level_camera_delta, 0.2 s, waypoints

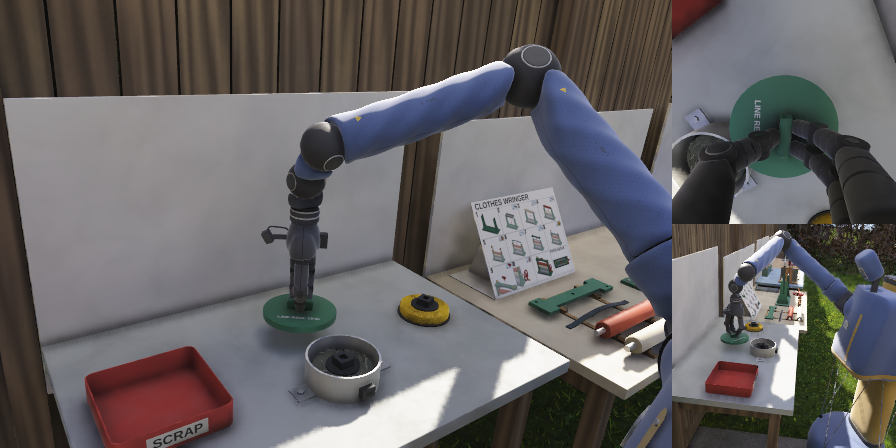R -42 550 1017, 0 100 -1, -2 1 100, 10, tips 0 -15 176, 15 17 178, -15 16 178. Base. Camera 652, 2 35 94, 100 -6 0

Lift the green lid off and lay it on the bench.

R489539516501512500490t500525487i500480491m500480492 B500500500
